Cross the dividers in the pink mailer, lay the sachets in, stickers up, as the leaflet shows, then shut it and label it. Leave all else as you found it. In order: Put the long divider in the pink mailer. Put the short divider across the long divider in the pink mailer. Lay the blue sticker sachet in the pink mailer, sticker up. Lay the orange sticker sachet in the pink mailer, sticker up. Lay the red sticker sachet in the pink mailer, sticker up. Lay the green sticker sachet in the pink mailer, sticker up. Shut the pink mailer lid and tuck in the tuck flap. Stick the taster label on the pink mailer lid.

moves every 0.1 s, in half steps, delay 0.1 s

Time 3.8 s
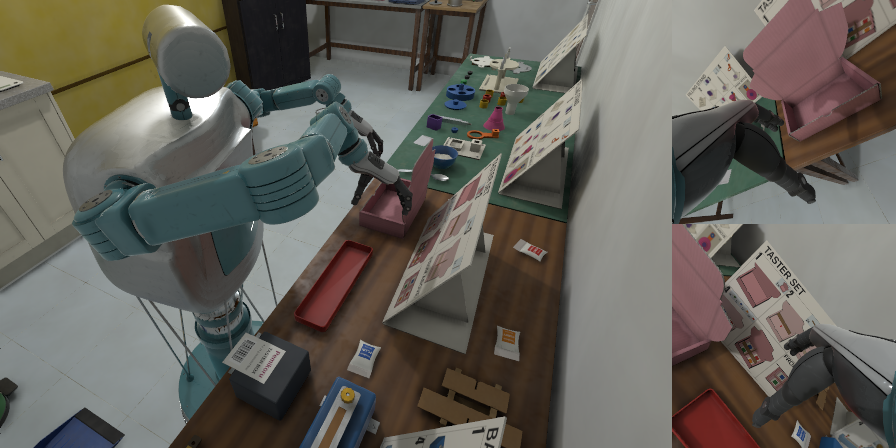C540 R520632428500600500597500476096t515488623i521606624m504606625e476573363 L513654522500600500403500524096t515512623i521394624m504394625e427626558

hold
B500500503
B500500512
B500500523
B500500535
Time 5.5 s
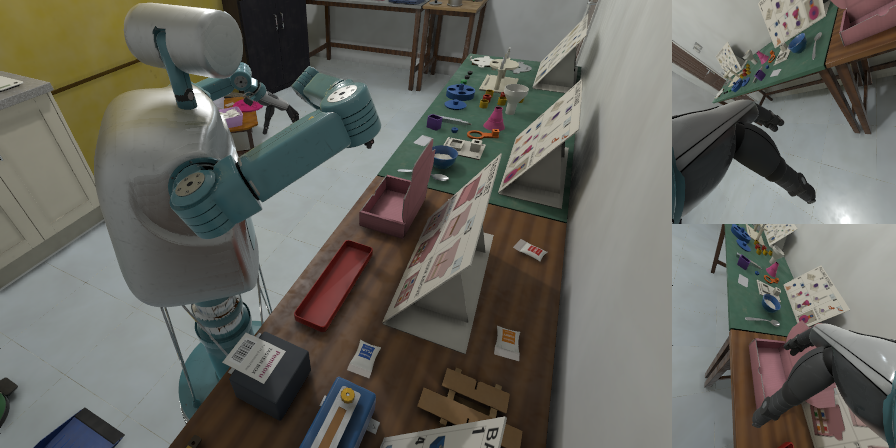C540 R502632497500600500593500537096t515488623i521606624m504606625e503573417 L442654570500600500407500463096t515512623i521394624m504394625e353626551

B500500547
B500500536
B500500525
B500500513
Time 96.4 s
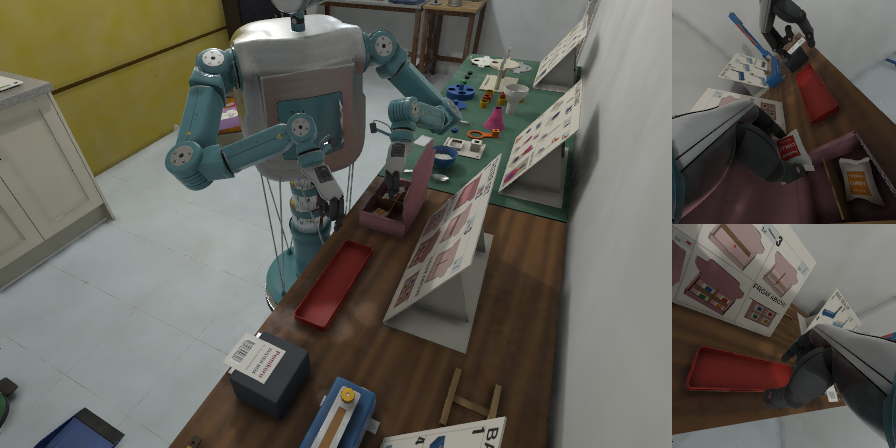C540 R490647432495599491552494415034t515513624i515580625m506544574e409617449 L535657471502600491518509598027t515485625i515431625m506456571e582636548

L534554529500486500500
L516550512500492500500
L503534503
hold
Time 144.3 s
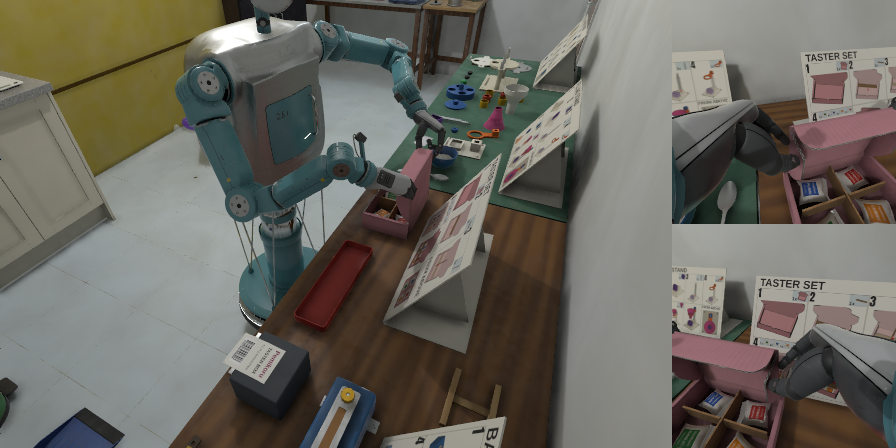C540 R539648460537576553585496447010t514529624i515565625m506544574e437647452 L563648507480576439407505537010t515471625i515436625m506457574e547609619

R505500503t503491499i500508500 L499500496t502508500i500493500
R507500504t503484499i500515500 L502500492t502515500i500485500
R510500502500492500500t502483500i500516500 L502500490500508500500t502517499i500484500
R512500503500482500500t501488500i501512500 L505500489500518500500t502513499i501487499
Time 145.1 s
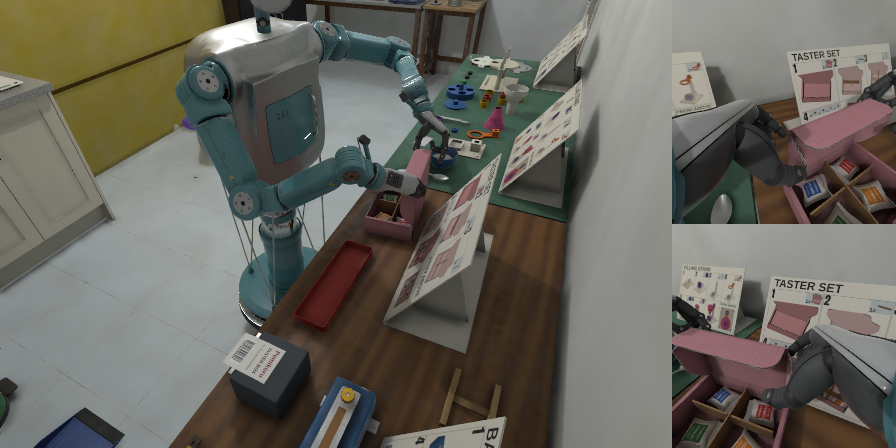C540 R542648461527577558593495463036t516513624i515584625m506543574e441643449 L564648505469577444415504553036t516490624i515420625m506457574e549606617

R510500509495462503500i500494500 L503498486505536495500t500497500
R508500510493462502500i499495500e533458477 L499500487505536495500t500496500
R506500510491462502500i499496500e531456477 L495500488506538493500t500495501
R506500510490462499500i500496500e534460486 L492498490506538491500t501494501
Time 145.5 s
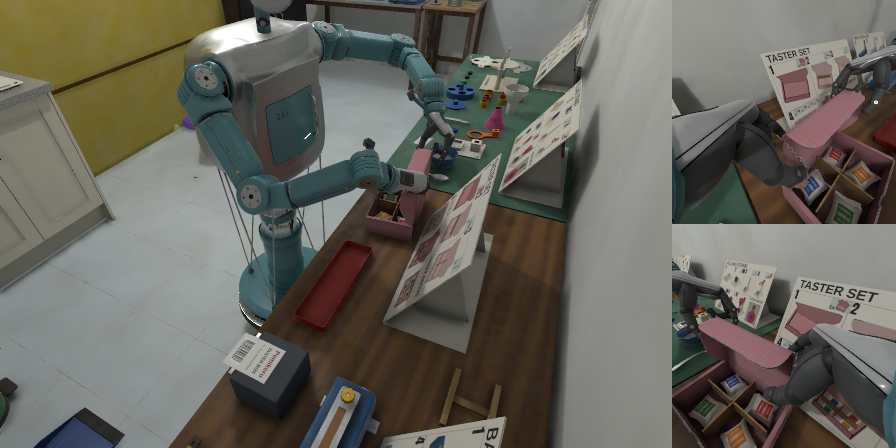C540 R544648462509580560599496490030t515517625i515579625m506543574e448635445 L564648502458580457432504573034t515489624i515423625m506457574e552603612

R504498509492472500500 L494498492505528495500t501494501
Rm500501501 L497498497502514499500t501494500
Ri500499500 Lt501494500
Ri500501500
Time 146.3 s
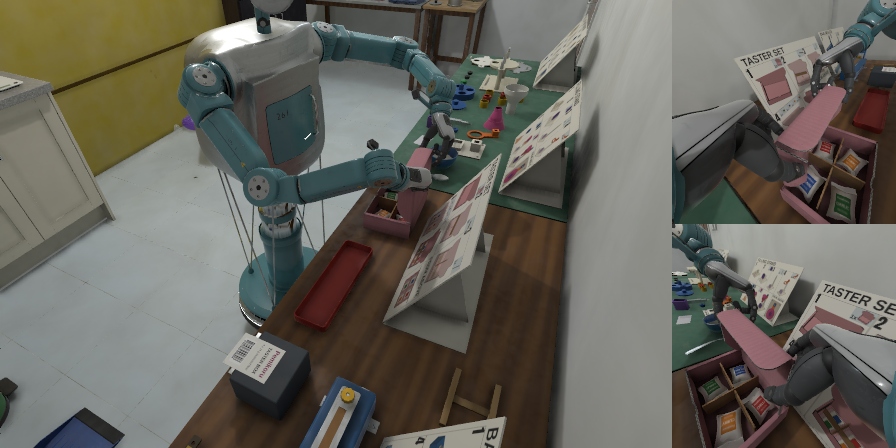C540 R544647463498583556599496509029t515517625i515577625m506544574e453630443 L563648501453583468449504586029t515484625i515423625m506457574e554603607

R503500511490476498500 L494500490504522491500m500500501
R500500515487472495500 L490500491504526484500
R492500516484474490500 L484502498499524479500
R479502517483486479500 L478504507492514473500
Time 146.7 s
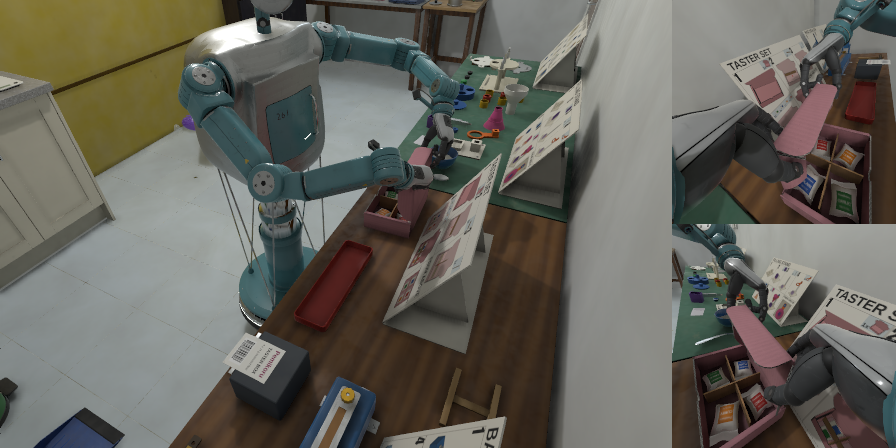C540 R544648465492586550597495523029t515517625i515577625m506544574e457627444 L562648500455586477461504592028t514482624i515423625m506457575e555604603

R471508517482496473500 L471508515487504470500t502497500m500500499e490490539
R466512518483500469500 L467510516485500469500
R469514517485500469500 L467510514485500469500
R469516517485498469500t500500499 L469514515485500469500t501498500
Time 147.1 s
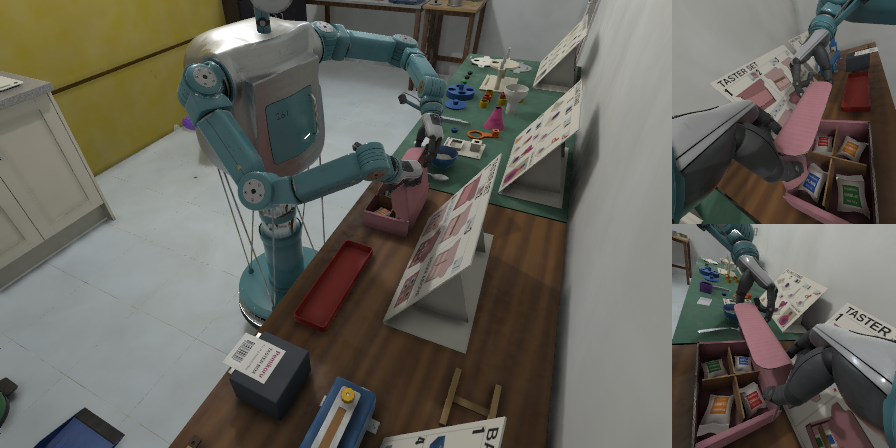C540 R539649468506592539593482530029t515517625i515577625m506544574e448633443 L557649503472592472469518593027t515482624i515423625m506457574e553602610

R471518515485498469500 L469516515483500469500
R471520515485500469500 L470520513483500469500
R471522515485500469500 L472522512485500469500
R474524514483500469500 L474522512485500469500t500499500m500500501
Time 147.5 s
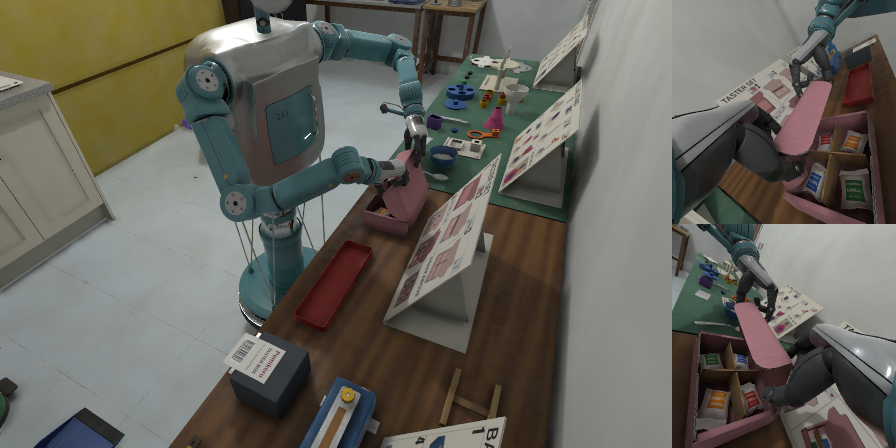C540 R534652470526592529587465534029t515517624i515577625m506544574e435642444 L551652505493592462475535590027t516482624i515423625m506457574e549606617

R474526512483500469500 L476524513483500469500
R476528513485500469500t499501501 L477528511483500469500
R476532513485500469500 L479532511485500469500
R476542513485500471500 L479542511485500469500m500501502
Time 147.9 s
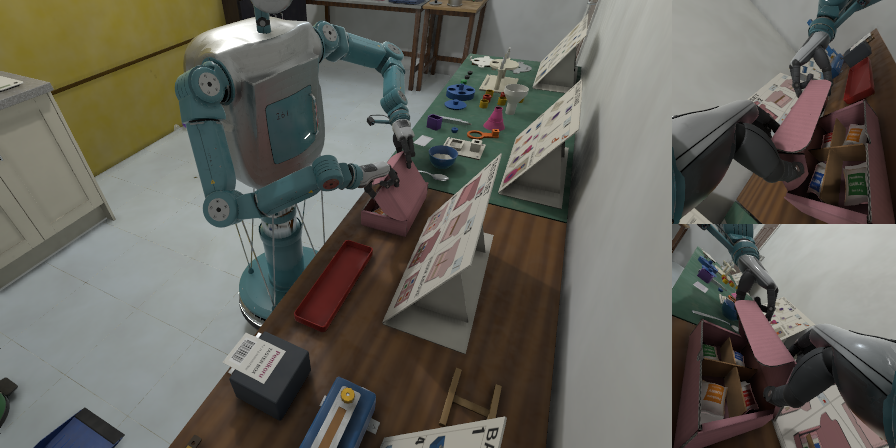C540 R530655472547586518578450538030t516516624i515577625m506545574e422648447 L547655507513586451485550585029t515483624i515423625m506455572e542614623

R479546511481498477500m500498501 L481548510493500471500m500502503
R488540514475492492500t497500500m500497502 L490546508508504475500m500504505
R495538511469488507500t495499500m500496503 L497546503519506480500m500506507
R499536512471486515500t492499499 L502546500524506487500m500507507
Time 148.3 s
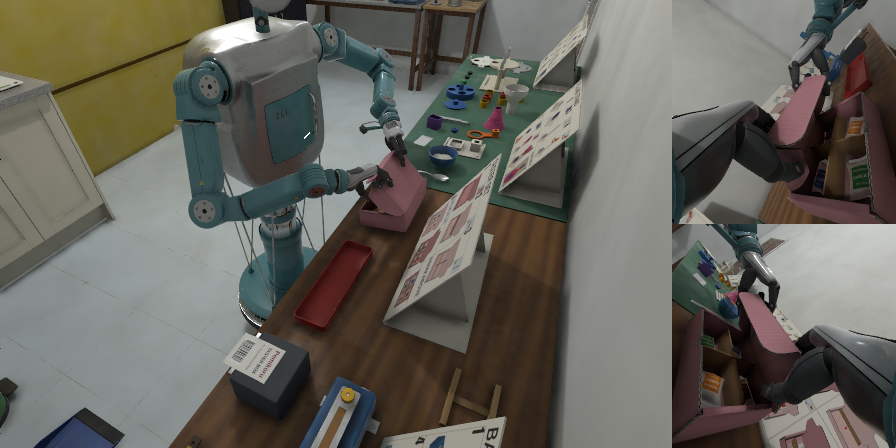C540 R526656472561579508568443546029t520518625i515578625m506546572e414650448 L544655509529579447499556583032t516483624i515423625m506450568e537619626

R497534512478488521500t489499499m500496504 L500544502526506496500m500508508
R500518508484490523500t492501499i501499500m500498503 L501514496521508497500i500501500m500506506
R499504504488490524500t498510499i501495500m500501500 L500500498522508503500t499493500i500504500m500501501
R500506502494490525500t499517498i501488499m500501498 L502500499522508510500t499488498i501508499m501500498
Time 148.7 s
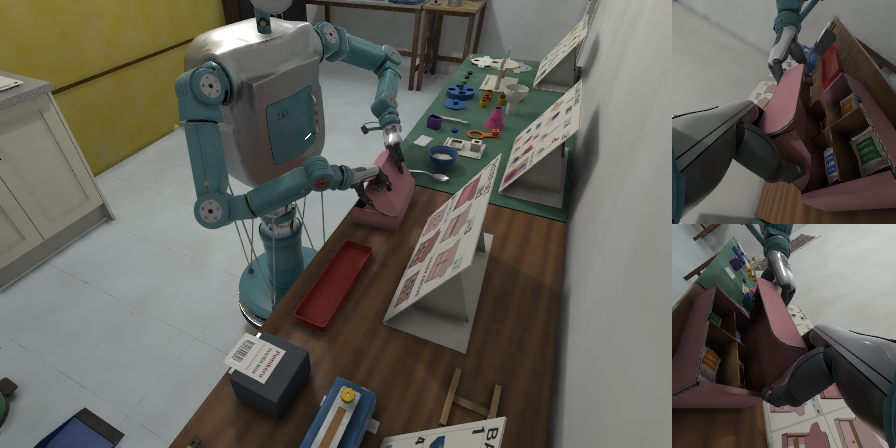C540 R526660473551586500570458558032t518514624i515580625m506542574e418648446 L544661510530587460506540591030t517485625i515423625m506458575e542615622

R500506502497490528500t501525495i503478496m500500497 L504500499521506516500t499485498i501511499m501500496
R501506502502492532500t501527493i504472494m500500497 L502500499520506519500t499489498i501508499
R501506502503494528500t499517496i504479496m500500497 L502500499518504519500t499494500i501505500m500500497
R500506500502496517500t498505500i502490499m500500497 L504500499512502511500t499500500i501500500m500500497
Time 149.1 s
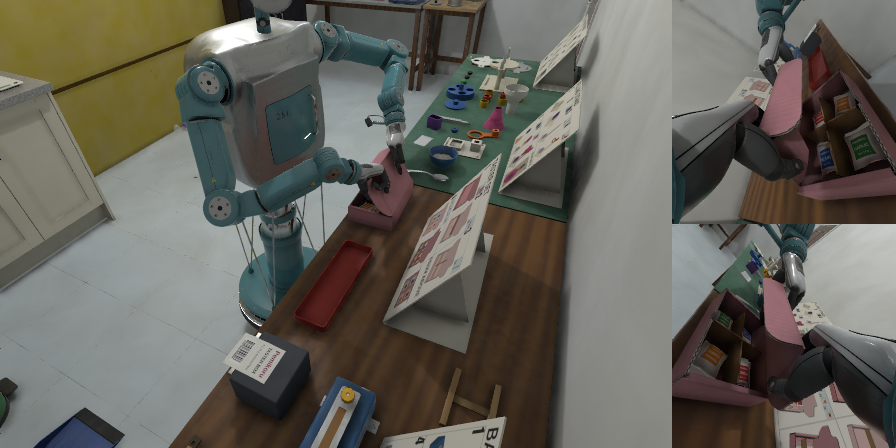C540 R525660474535594502573472563005t519535621i515567623m506542571e427644442 L543661511519594471507528596020t517478624i515426625m507459572e547609618

Rt497498502i501498501m500500497 L502500499t498501500i501499500m500500497
Rt497496502i500499501m500500497 Lt499501500i501499500m500499498
Rm500500497 Lt498500500i500499500
Rt497497501i500500501m500501498 Lt499500500i500499500m500498500
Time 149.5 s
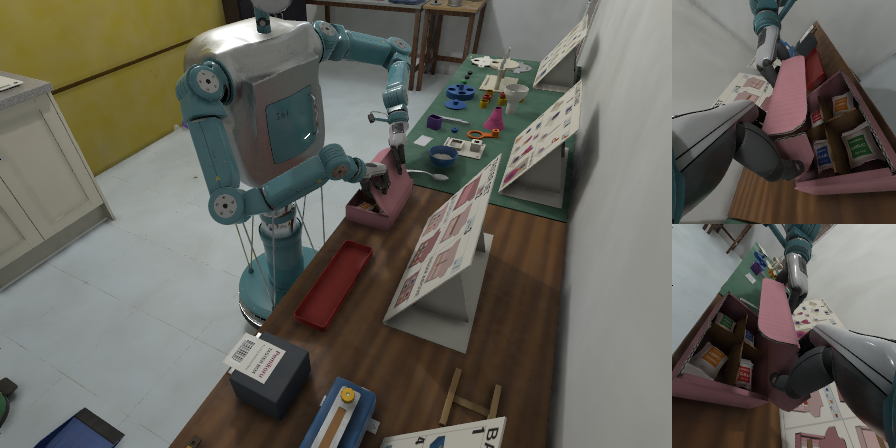C540 R525660474529596503573475563003t518536622i516564624m506542567e429642441 L544661511514596476507524597025t517482624i515425625m507458569e548608616

Rt498498501m500502499 Lm500499501
Rm500501501 Li500499501m500499502
Rt499499501m500501503 Lm500500502
Rt499499501i500499500m500500504 Li500499500m500500502
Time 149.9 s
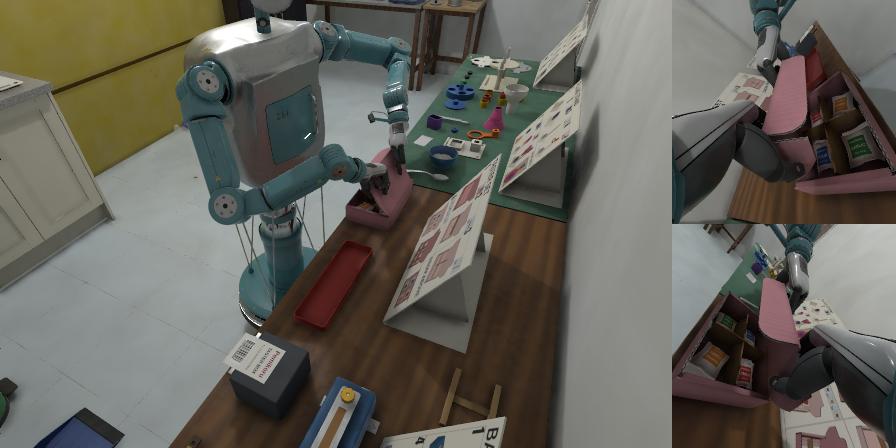C540 R525660474529596503573476564008t516532623i515566625m506544565e429642441 L544661511514596476507523597029t516484625i515424625m507457569e549608616

R500504498501500504500i501500500m500500504 L502500499501500502500t499498500m500500502
R502498499503500505500t500499500m500500503 L504498499503500505500
R507494498506500510500m500500503 L507496498504500509500e508484492
R512494495510500517500 L512496495508500517500t500494500i501504500
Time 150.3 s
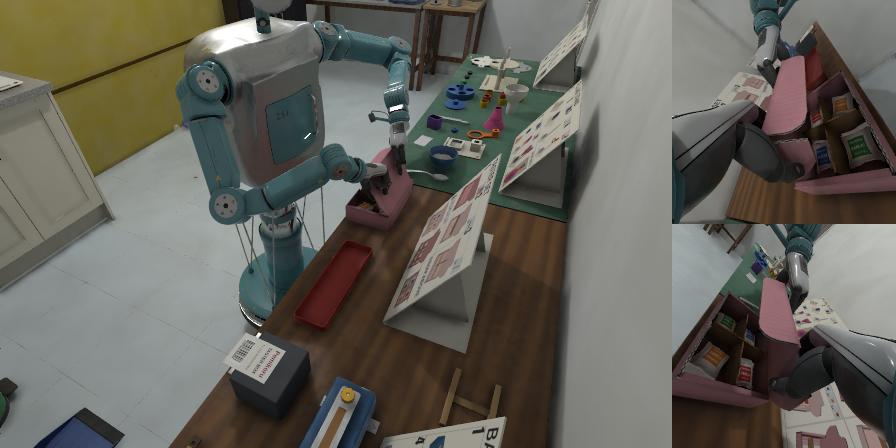C540 R525660473528596504574476563010t515531624i515567625m506544569e430642441 L544660511513596477506523597030t515485625i515422625m506457572e549607616

R517494490513500524500m500500502 L517494492513500524500t501490499i501508499m500500497
R521494489515500529500 L519494488515500529500i501508499
R523492489517500531500i499500500 L520492486517500531500m500500497
R521494489517500531500m500500501 L521494489517500531500t500495499i501504500m500500497
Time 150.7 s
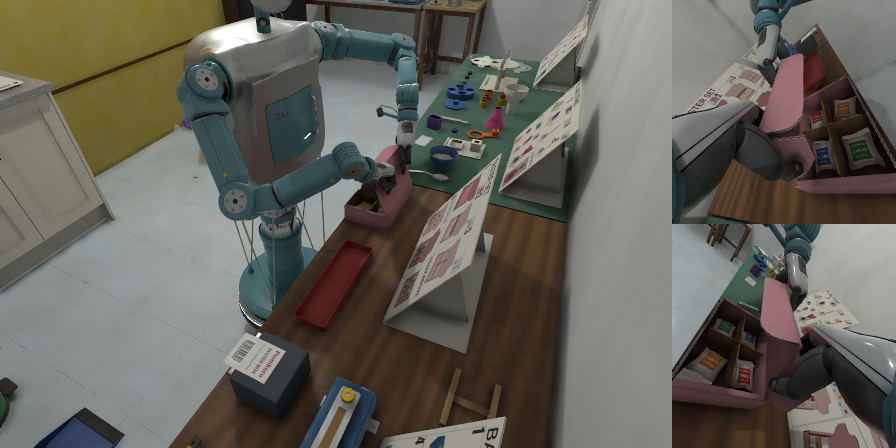C540 R528658472513598512577482561010t516530624i516567625m506543572e438638441 L546659509498599484503516599025t515481624i515425625m507456570e552603612

R519496488514500528500 L519494490514500528500t500497499i501502500m500500497
R517496492511500523500 L515496491511500523500t499498500i500501500m500500499
R514498495508500517500 L510496492508500517500t499499500m500500501
R509500496505500512500 L507498496505500512500i500499500m500500502
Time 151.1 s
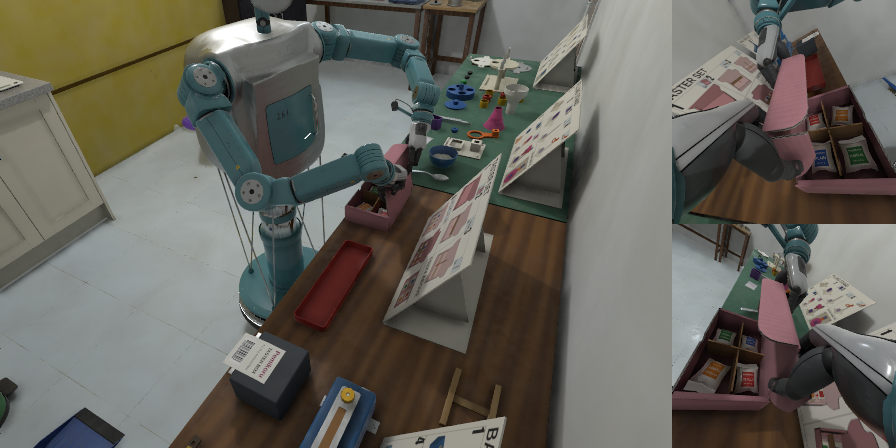C540 R531657470493597523580492560010t516530624i515567625m506543572e449632442 L549658508478597495501506600025t516481624i515426625m507456567e554602605

L503498497502500507500t500498500m500500503
L500500498501500502500m500500503
R500500500 Lt500498500
Lm500500502
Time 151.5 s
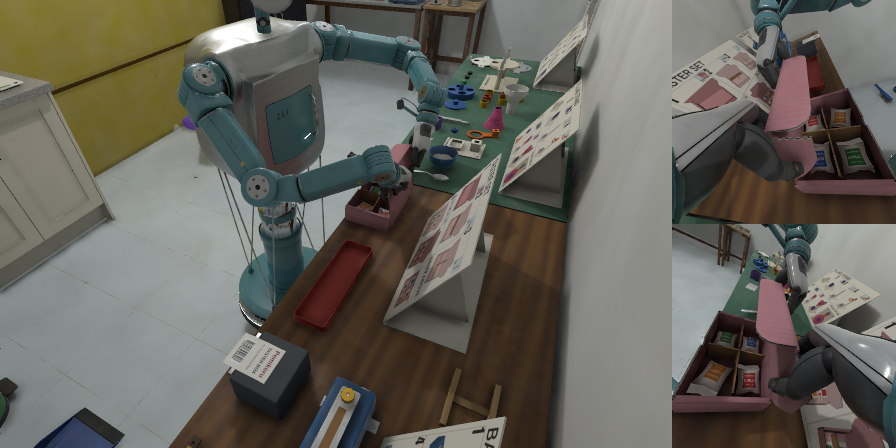C540 R532657470488596525580495560011t516530624i515567625m506543572e452630442 L550658507472596497501503600027t515482625i515425625m507456570e555603603

hold
hold
Lm500500501
R500500502500502502500t499498500i500501500 L502498500500498500500
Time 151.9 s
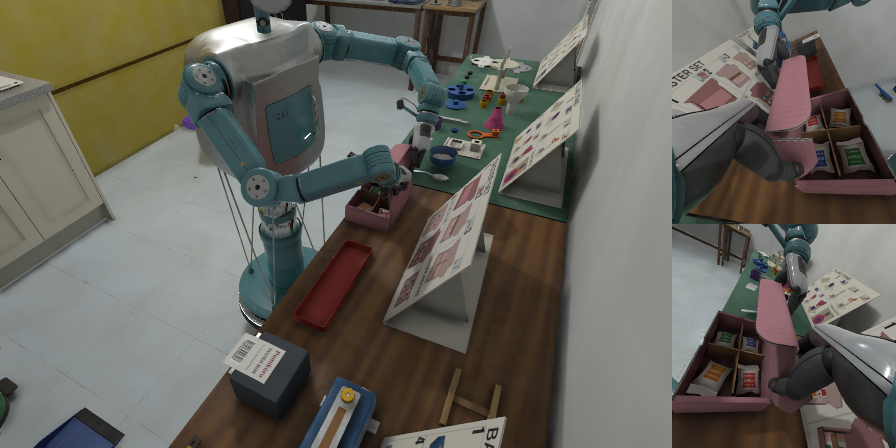C540 R532657470488596525580494560011t516530624i515567625m506543572e452630442 L550658507472596497501503600027t515483625i515425625m506456572e555603603

R498498501500506502500t499491501i500508501m500500501 L505498505500494500500
R498496501500512500500t499482501i500515501m500500502 L506498508502488499500
R496496501500518500500t500480500i500517500 L507498512502484499500t500501500i500499501m500500502
R494496499500522500500t500485499 L509494515502482500500
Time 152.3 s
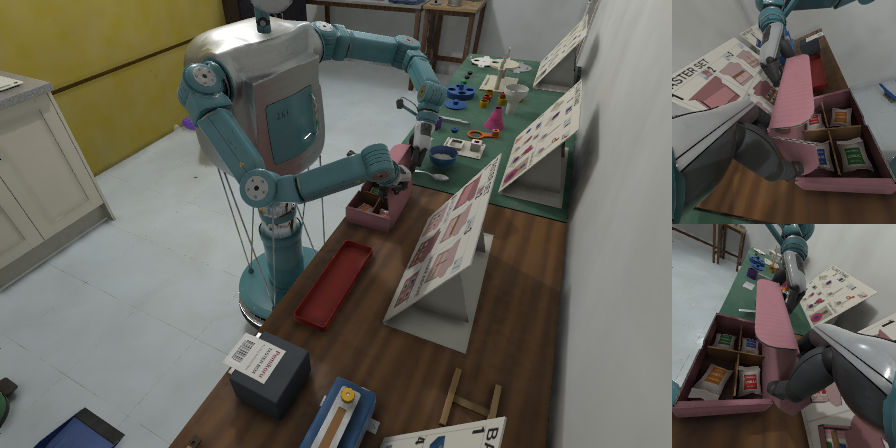C540 R532657470489596525583495556022t515522625i515574626m507543573e450631442 L551657508473596497496503600026t515482625i515425625m506457572e555602604

R494494500500524502500 L514490518501480502500i500499500
R496494501498526501500t500497500 L517486521499478504500
R496494501498524501500 L519484523496478507500
R494496500498522500500 L516482525496478509500
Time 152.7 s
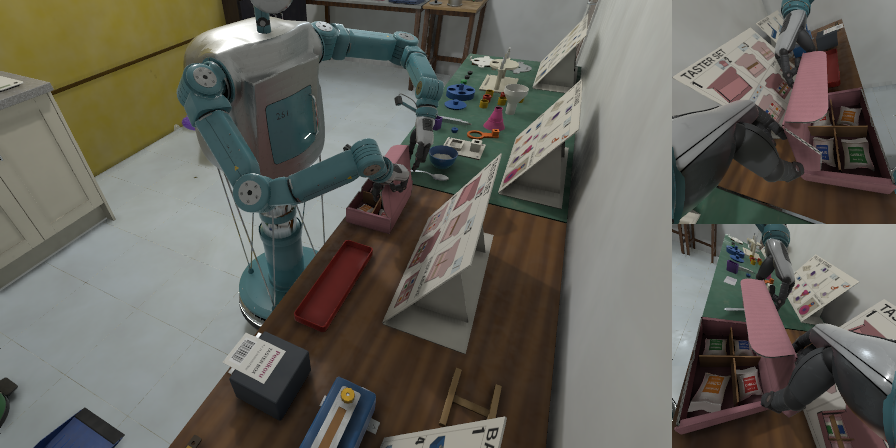C540 R531655470493596526591496541043t515508624i515586625m506543574e446633441 L554655511472596493482502598028t515483625i515424625m506457574e553600609

R496496501500520500500 L513482522496478509500
R494494499502520500500 L509484521495476511500
R491490496504520501500 L507486520495476511500
R486484490508522500500 L507486522495476511500
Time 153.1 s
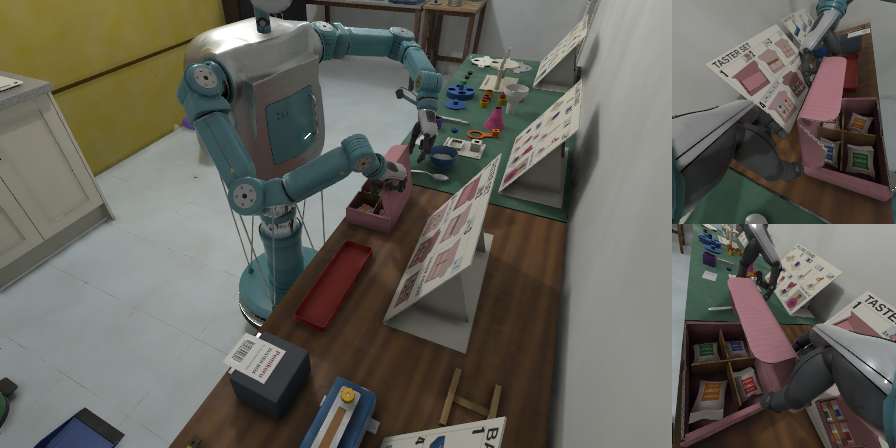C540 R530654470496596527596496526043t515507624i515586625m506543574e443635441 L556652516467593485466504594028t515483625i515423625m506457574e551598616

R481480485513522499500 L507484520493478511500
R479478478515520500500 L507486520493478511500
R480476472516516500500 L505488520492476508500
R484478467518516501500 L502490517492476508500
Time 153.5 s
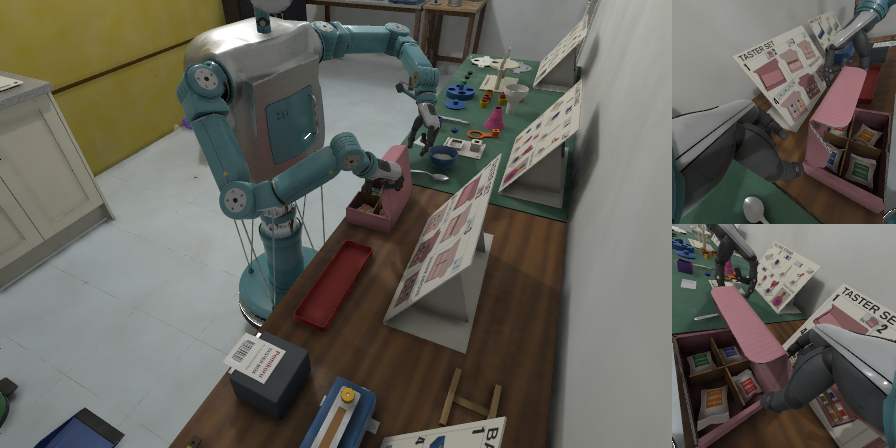C540 R527650467502594535599494511043t515507624i515586625m506543574e437637439 L558648520464590475450504587028t515483625i515423625m506457574e547596623

R484482467519520499500 L502492517490478508500
R485488469519524497500 L502494515490478506500
R486492474517524496500 L500494515492480506500
R489496479516522496500 L499494512493482504500
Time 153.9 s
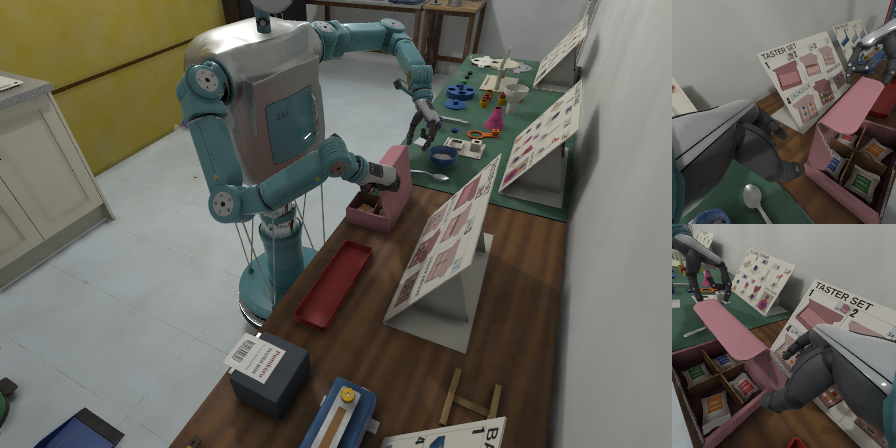C540 R524646461508588546600493495043t515507624i515586625m506543574e431638438 L558646523465586463436507577028t515483625i515423625m506457574e544595629

R490498481513520497500e475518510 L501496511493484504500
R492498483511518497500 L500498508495488503500
R493498486509514498500 L500498508495490503500
R494500490507510498500 L499498506495492503500
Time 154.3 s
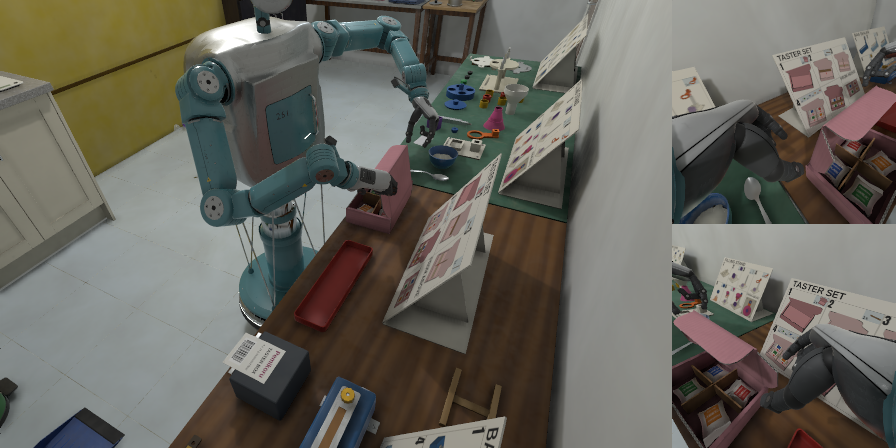C540 R522645457518583553598492480043t515507624i515586625m506543574e425642439 L558645525467583455427508568028t515483625i515423625m506457574e541593633

R497500495
hold
hold
hold
hold
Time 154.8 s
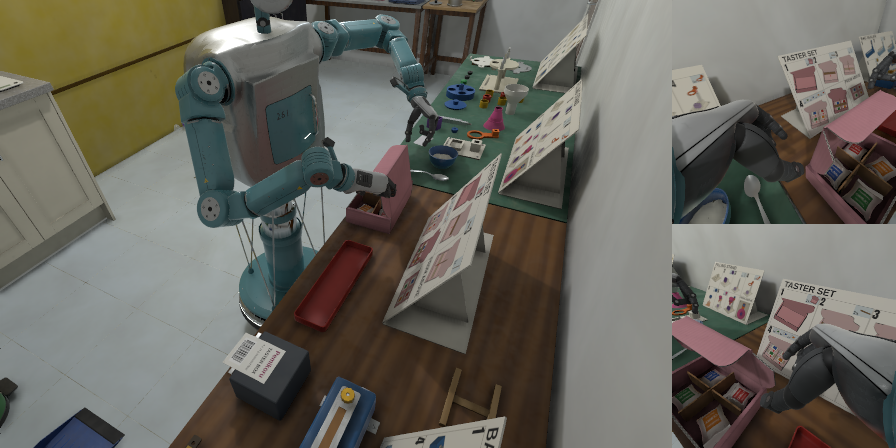C540 R521645456521581555596491475043t515507624i515586625m506543574e423643440 L558645526467581452425509565028t515483625i515423625m506457574e540593634

R502500500 L502500499
R504500499 L505500497 B498500500
R507500496 L509500496 B496499500
R512498495 L511498497 B494499500
R514500493 L514498493 B492499500
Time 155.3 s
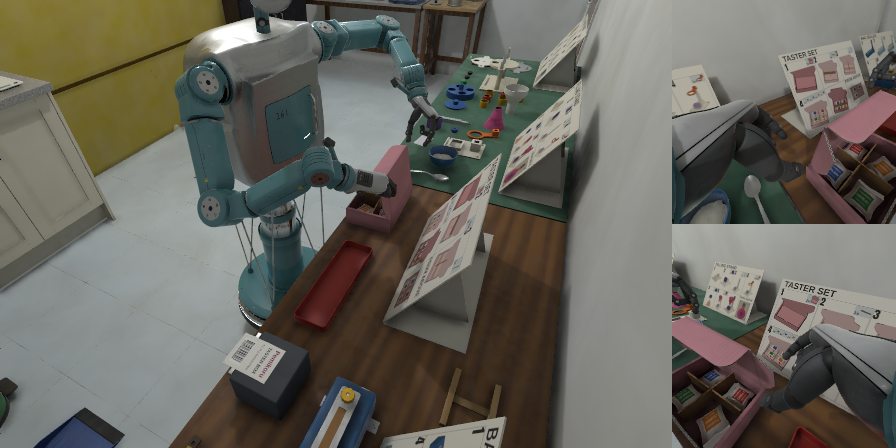C540 R521645456521581555596491475043t515507624i515586625m506543574e424642440 L559645526467581452425509566028t515483625i515423625m506457574e540593634

R519500490 L519500490 B490498500
R521500489 L521500489 B488497500
R524500487 L524500487 B487497499
R526500488 L526500488 B486498499
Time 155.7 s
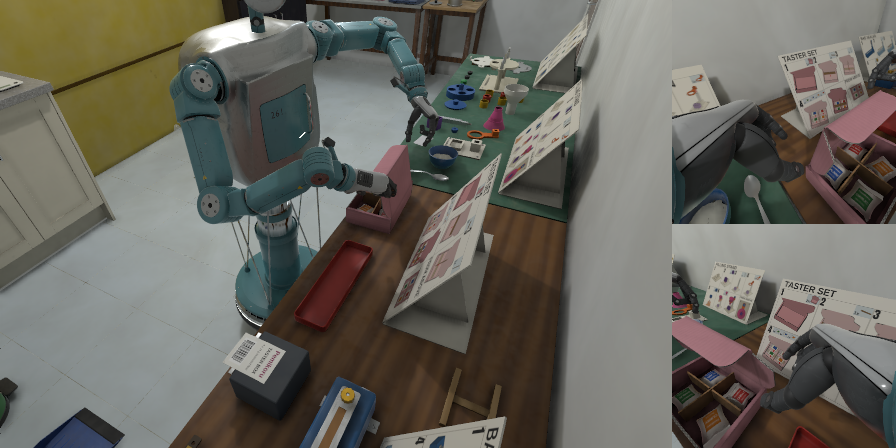C540 R521645456521581555597491475043t515507624i515586625m506543574e423641442 L558645525467581452425509566028t515483625i515423625m506457574e537594634

R528498486 L528500486e515496481 B485498500
R528500486 L530500487e513500483 B485497500
R528500486 L528498486e514502479 B485497500
R529500485 L526502486e511506482 B485497500
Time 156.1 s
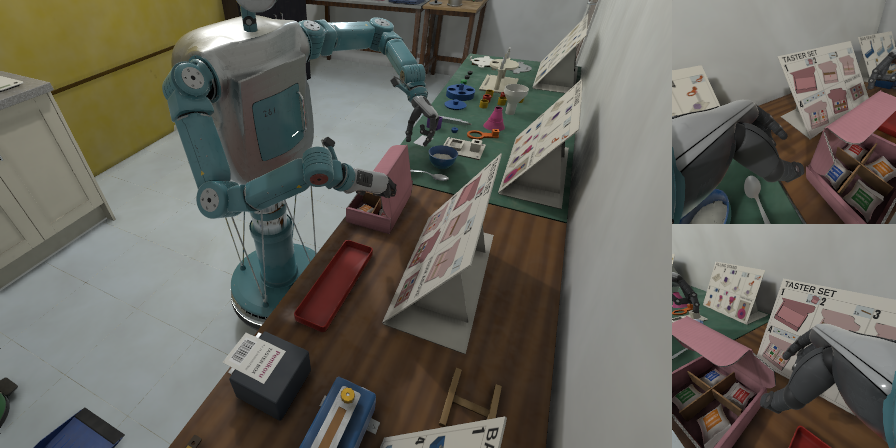C540 R521645456521581555597491475043t515507624i515586625m506543574e423639444 L558645525467581452425509566028t515483625i515423625m506457574e535595633

R528500488 L528500486 B485497500
R526498488 L528500488 B486497500
R522500487 L523500489 B488497500
R521500489 L521500491 B489498500
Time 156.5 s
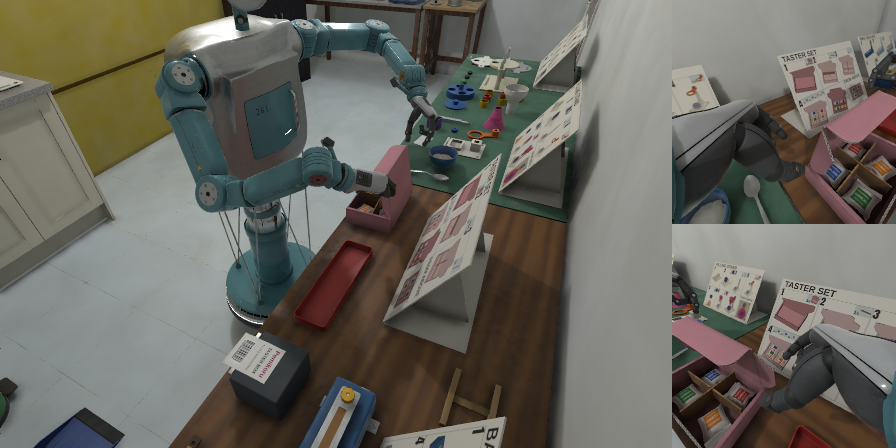C540 R521645456521581555596491475043t515507624i515586625m506543574e422637447 L558645526467581452425509566028t515483625i515423625m506457574e531596632

R518500492 L519500490 B491498500
R514500495 L514500493 B492499500
R510500494 L512500495 B494499500
hold
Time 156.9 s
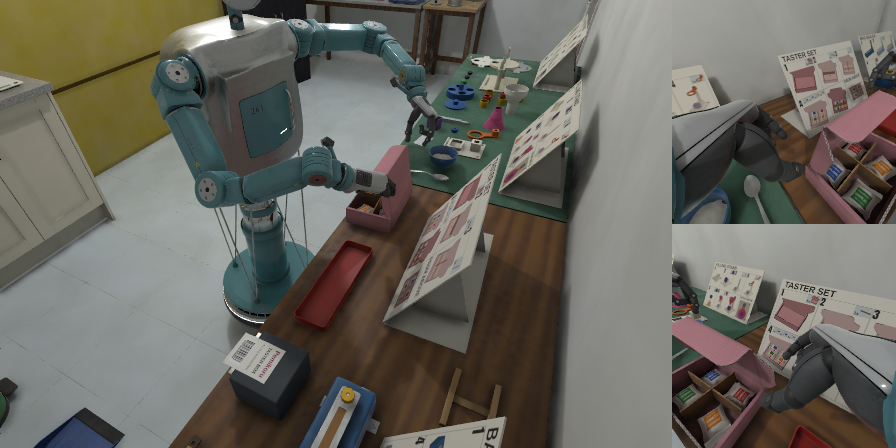C540 R521645456521581555596491475043t515507624i515586625m506543574e421635449 L558645526467581452425509566028t515483625i515423625m506457574e529597631

R504500499 L502500499
hold
hold
hold
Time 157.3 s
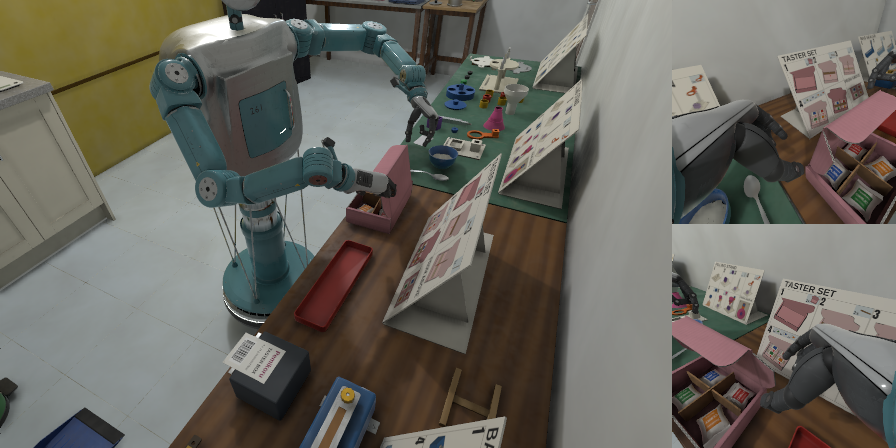C540 R521645456521581555596491475043t515507624i515586625m506543574e422635450 L558645525467581452425509566028t515483625i515423625m506457574e528597631

R505500497499498498500t500503500i500497500 L495502497499500498500
R512502495500496494500t500505500i500495500 L492506492497502497500
R518502494498494491500 L488508489497502495500
R518502492498492491500t500504500i500495500 L488508489495502495500
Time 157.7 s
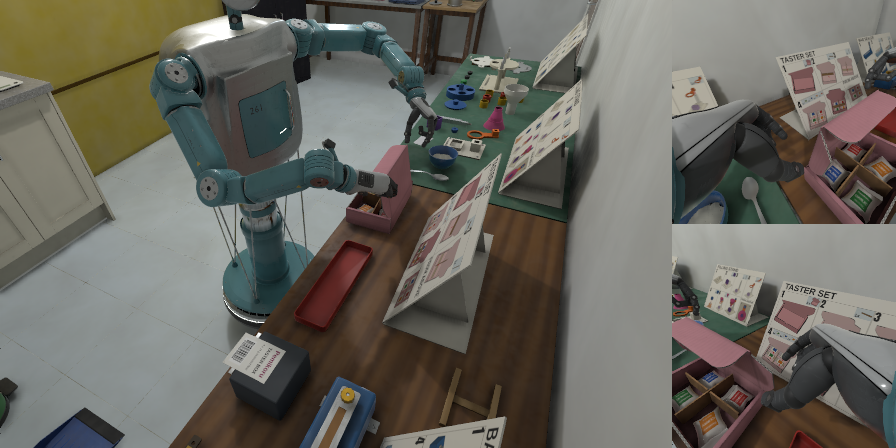C540 R523645456523581555597488477038t515510624i515583625m506543574e422634450 L557646524468581451426511566028t515483625i515423625m506457574e528597631

R519500490498492491500t500503500i500495500 L489506487495502495500
R520502493498492491500t500503500 L488506489495504495500
R522502493498492493500t500503500 L488506489495504495500
R524502494498492493500i501497500 L488506491497502495500
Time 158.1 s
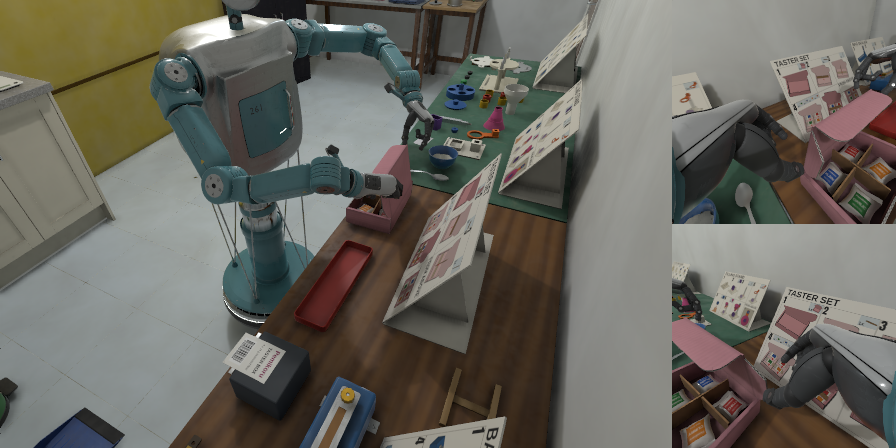C540 R527646454524580555597482483032t515514624i515578625m506543574e426633451 L555647522470581449428516567028t515483625i515423625m506457574e528598630

R526504496497494497500t501510499i501489499m500500498 L490506489497502495500
R523504500498496500500t500501500i500498500m499500500 L492504490497502497500
R514502501i500503500 L495504495
Rt500497500m500500501
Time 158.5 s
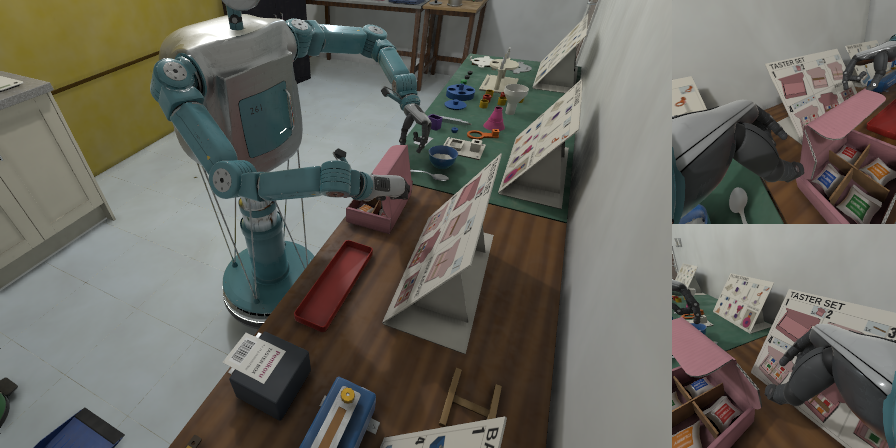C540 R532646453523580555597480488024t515519624i515572625m506543574e431629452 L553648520472580448429519568028t515483625i515423625m506457574e528600629

hold
hold
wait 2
R498502501 L498500493
R497502505 L495500486
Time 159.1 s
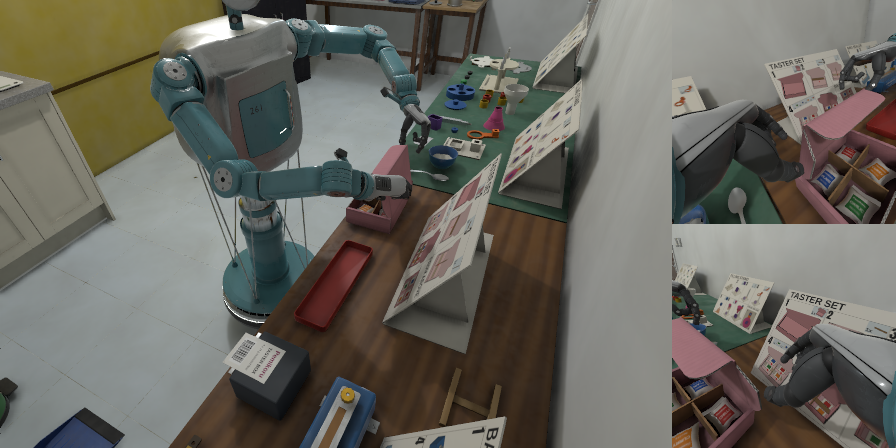C540 R532646454523580555597480487029t515517624i515577625m506543574e432629452 L553648520472580447429519568028t515483625i515423625m506457574e528600629

R497502505 L490500483
R499500506 L488500483
R499500506 L486500482500502498500
L486500482502504499500
